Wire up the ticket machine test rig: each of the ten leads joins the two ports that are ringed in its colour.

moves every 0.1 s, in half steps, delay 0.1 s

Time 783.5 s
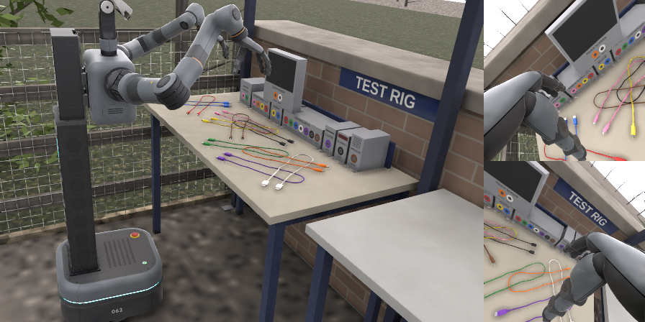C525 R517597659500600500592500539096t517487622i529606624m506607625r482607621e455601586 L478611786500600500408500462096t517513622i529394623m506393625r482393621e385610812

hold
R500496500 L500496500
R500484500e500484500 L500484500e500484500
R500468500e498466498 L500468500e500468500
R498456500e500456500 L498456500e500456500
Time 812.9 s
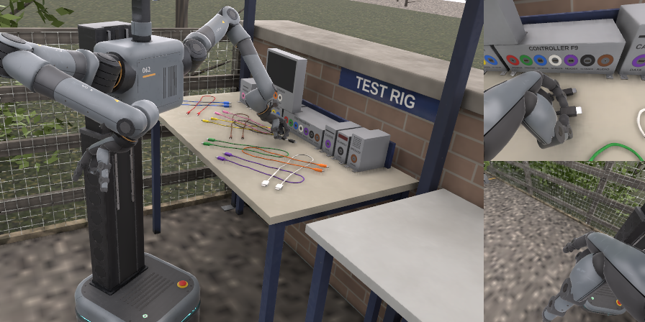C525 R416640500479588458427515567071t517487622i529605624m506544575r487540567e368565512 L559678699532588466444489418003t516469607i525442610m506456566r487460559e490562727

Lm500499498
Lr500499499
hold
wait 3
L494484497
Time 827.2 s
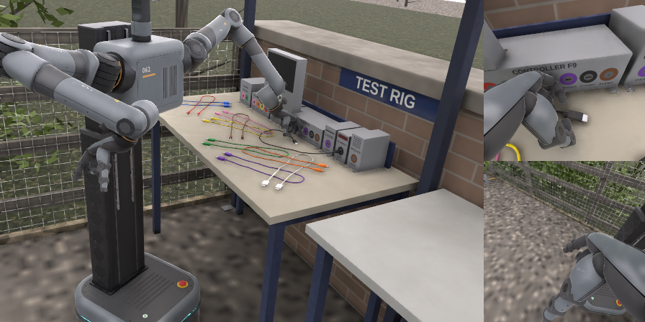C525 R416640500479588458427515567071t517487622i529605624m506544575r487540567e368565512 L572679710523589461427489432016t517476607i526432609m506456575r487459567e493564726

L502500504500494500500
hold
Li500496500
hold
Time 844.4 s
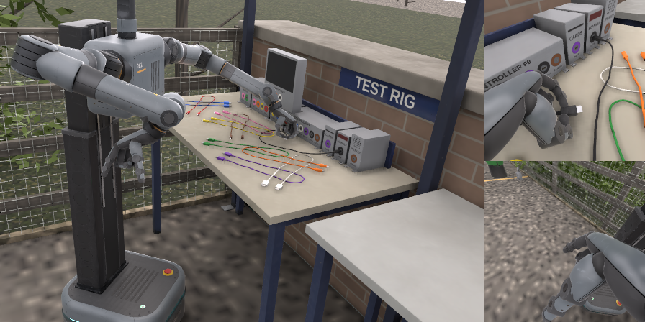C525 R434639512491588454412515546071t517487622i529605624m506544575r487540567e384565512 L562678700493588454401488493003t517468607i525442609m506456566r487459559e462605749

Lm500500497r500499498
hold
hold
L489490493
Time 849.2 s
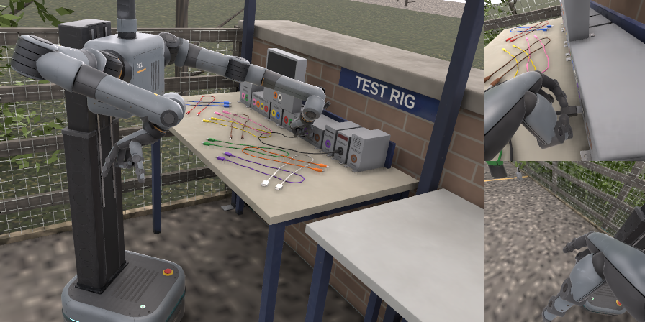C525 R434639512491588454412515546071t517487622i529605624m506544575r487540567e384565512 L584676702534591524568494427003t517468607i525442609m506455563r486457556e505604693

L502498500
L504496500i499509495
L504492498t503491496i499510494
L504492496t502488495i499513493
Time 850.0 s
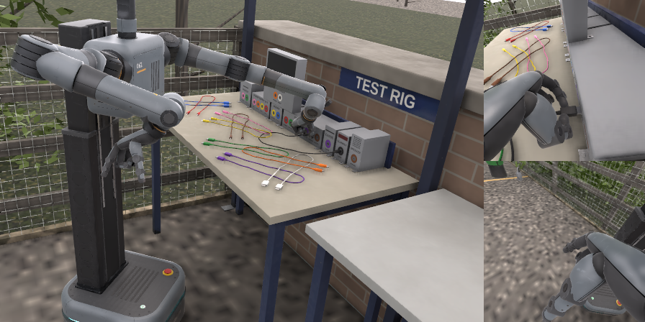C525 R434640512491588454412515546071t517487622i529605624m506544575r487540567e384565512 L584674702535591522568492427003t516468607i525442610m506455563r486457556e505603694

L502504504t503486494i499515491
L504508502502500502500t504484492i499517489
L506508501510500505500t504482491i498519488
L512500499515500506500t505480490i499520486
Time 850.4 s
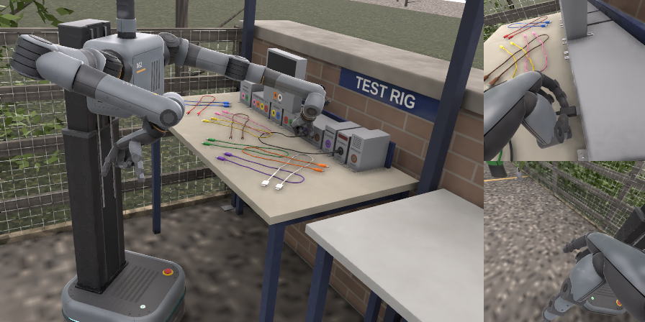C525 R434639512491588454412515546071t517487622i529605624m506544575r487540567e384565512 L585675702535591521568491428003t515468607i525442610m506455563r486457556e505604694

L508498499513500505500
L506494501502500500500
L502498502492500497500
L498502504
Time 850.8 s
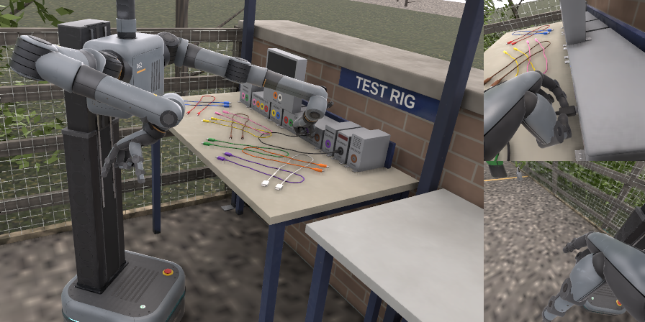C525 R434640512491588454412515546071t517487622i529605624m506544575r487540567e384565512 L586674703533591525569495428002t515467607i525442610m506455563r486457556e506603687

L498504502
hold
hold
Lt505484493i499517489
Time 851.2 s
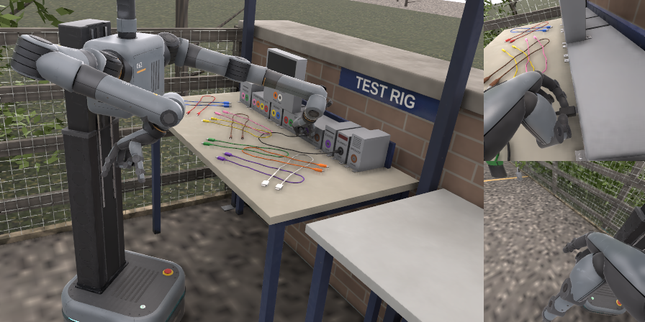C525 R434640512491588454412515546071t517487622i529605624m506544575r487540567e384565512 L586674703534591525569494427002t515467607i525442610m506455563r486457556e505603689

Lt504488495i499513492m500499499r500499499
L500502500496500498500
L502502502493500491500i499514492
L502500502493500489500m500500501
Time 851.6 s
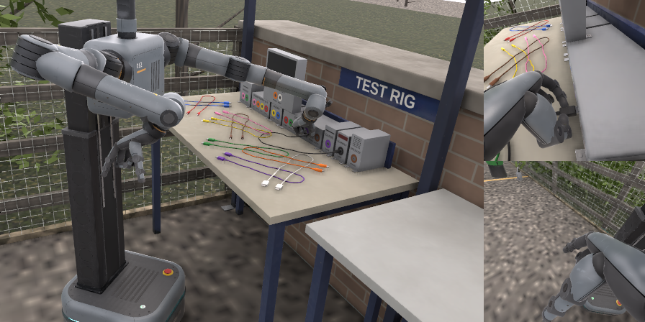C525 R434640512491588454412515546071t517487622i529605624m506544575r487540567e384565512 L586675702536590522568490428003t515467608i525442610m506454562r486456555e505604693

L504500502495502489500t504485493i499516490r500501501
L508500503503500494500t504482491i498519488
L508498503512500497500t505480489i498521486
L510500503518500502500t506478487i498523483
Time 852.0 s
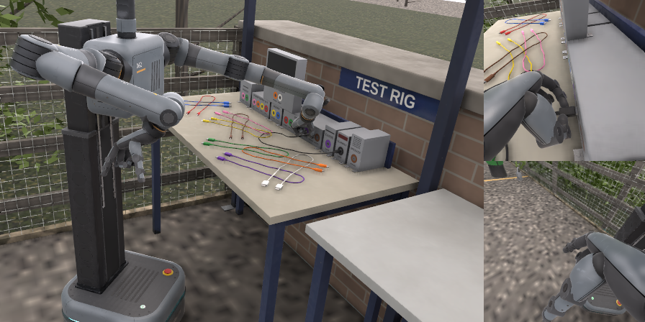C525 R434639512491588454412515546071t517487622i529605624m506544575r487540567e384565512 L586674703540588525568489427002t514467607i525442611m506454563r486457556e504604695

L510502505517500506500t507475486i498525481
L507500507511502505500t508475485i498526479
L510502505502502500500
L512504503492500495500
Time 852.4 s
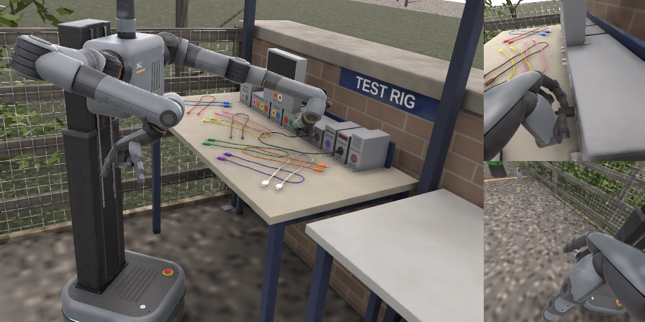C525 R434640512491588454412515546071t517487622i529605624m506544575r487540567e384565512 L586674703538587532568497426002t513466607i525442611m506454563r486457556e505604687

L512502503487500493500
L514500504
L513502505500502500500
hold
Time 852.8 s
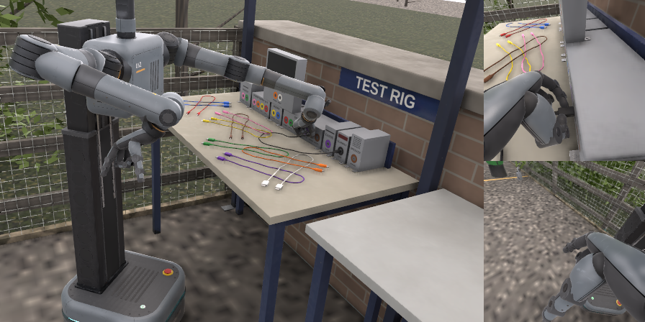C525 R433639512491588454412515546071t517487622i529605624m506544575r487540567e384565512 L587674703540588527568491427002t513466607i525441611m506454563r486457556e505604690

hold
L513502507502502500500
hold
hold
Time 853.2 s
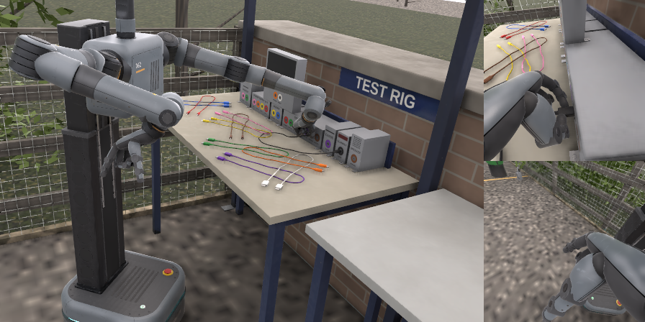C525 R433639512491588454412515546071t517487622i529605624m506544575r487540567e384565512 L587674703540587528568492427002t513466607i525441611m506454563r486457556e505604689

hold
L508502503
L500502500
L496502498
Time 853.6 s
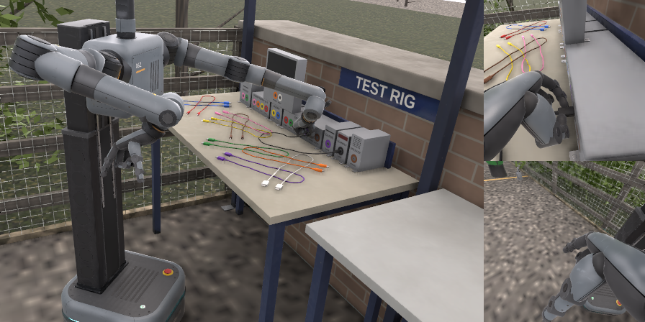C525 R433639512491588454412515546071t517487622i529605624m506544575r487540567e384565512 L587674703540587528568492427002t513466607i525441611m506454563r486457556e505604690

L494502495i498526479
L494502495t507481490i499520485m500501503r500501502
Lt505494497i500506494m500500506r500501505
L496500496t503504501i500495498m500501509r500503507
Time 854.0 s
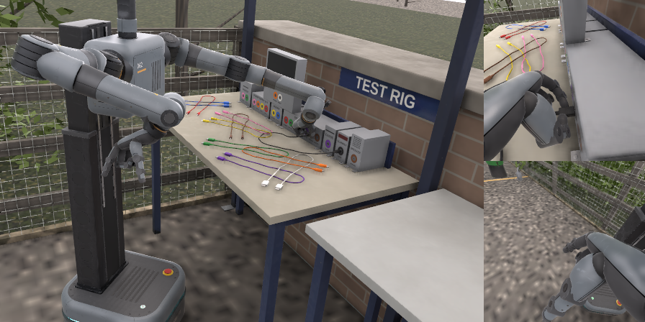C525 R434639512491588454412515546071t517487622i529605624m506544575r487540567e384565512 L587675703540587528567492426002t515467607i525441610m506455566r487458559e505604693

Lt503506501i501494499m500500506r500502507
Lt502506500i501494499m500500505r500501506
Lm500501503
Lt500501500i500499500m500501502
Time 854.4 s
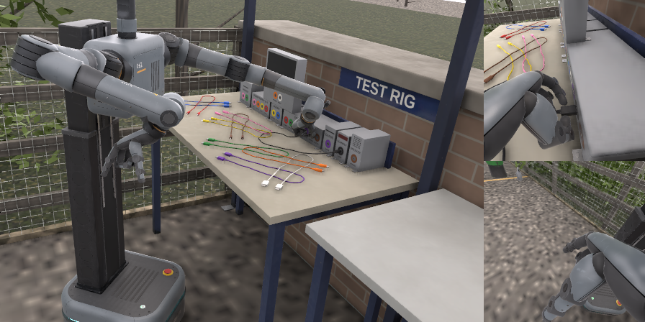C525 R434640512491588454412515546071t517487622i529605624m506544575r487540567e384565512 L586675703540587528567492426011t518472607i526435608m506456574r487460567e505604693

Li500501500
hold
Lt500499500i500501500
hold
L498498500
L494484497500498500500
L484468498498496500500t499503500i500497500
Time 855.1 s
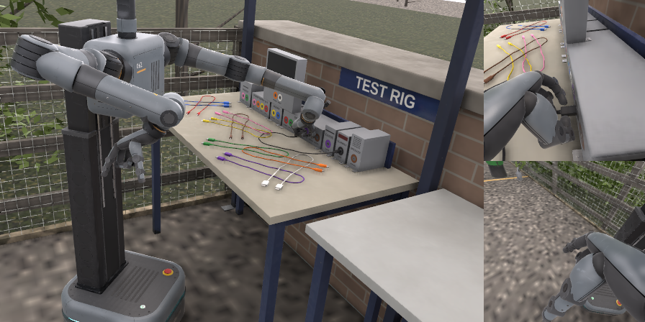C525 R434640512491588454412515546071t517487622i529605624m506544575r487540567e384565512 L586674703540587528567492427009t518472608i526436609m506456575r487460567e505603695

L462456500498492500500t500506500i501494500
L439450505498486500500t500506500
L416452511498480500500
L404458516498476500500e466466587
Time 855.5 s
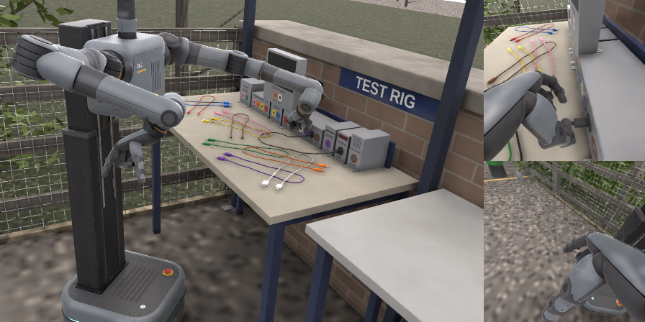C525 R434640512491588454412515546071t517487622i529605624m506544575r487540567e384565512 L578665703539587529572491431017t517477608i526431609m506456575r487460567e502600707

L397466521498476500500e467450577
L395470523498476502500e464444569
L393474524496476502500e461444564
Re500498502 L393478524496476502500e455448559
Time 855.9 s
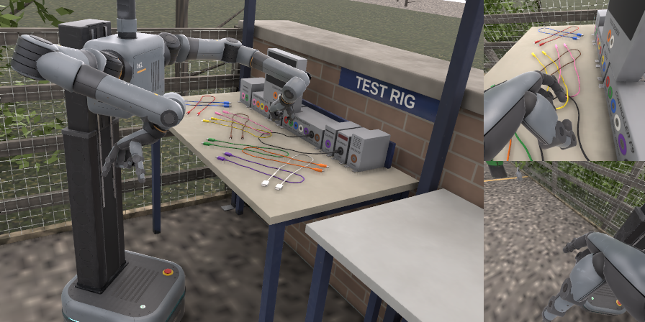C525 R434639512491588454412515546071t517487622i529605624m506544575r487540567e385564512 L553656708534587535583489446019t517478608i526430609m506456575r487460567e492587728

L392480526498474502500e450458555
L392480528498474500500e442468556
L392480528498476500500
L392484528498476502500
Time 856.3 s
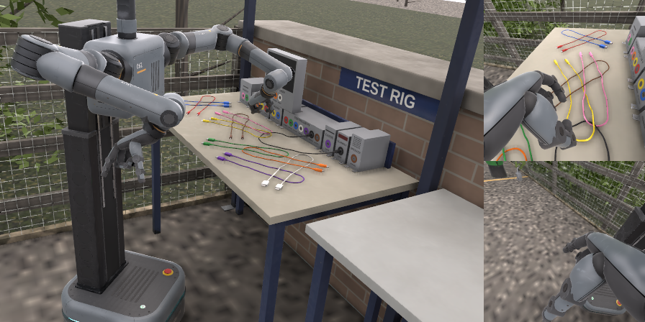C525 R434639512491588454412515546071t517487622i529605624m506544575r487540567e384564512 L529652713529587539591487461019t517478608i526430609m506456575r487460567e479579740

L396486529496474500500
L400486527496474500500
L413488525498476500500
L427490520498478500500
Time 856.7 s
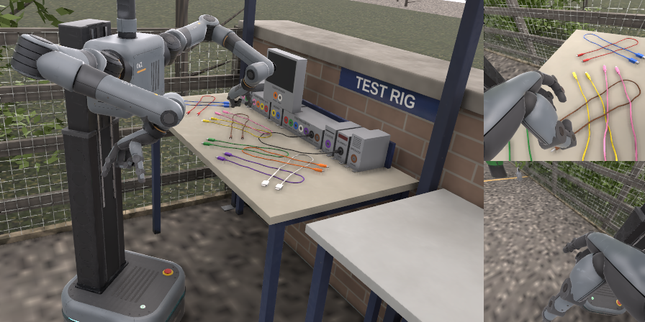C525 R434639512491588454412515546071t517487622i529605624m506544575r487540567e384564512 L506648719522588542597486478019t517478608i526430609m506456575r487460567e464570748

L448494514498482500500
L467498510500488500500
L483500506500492502500
L496500502
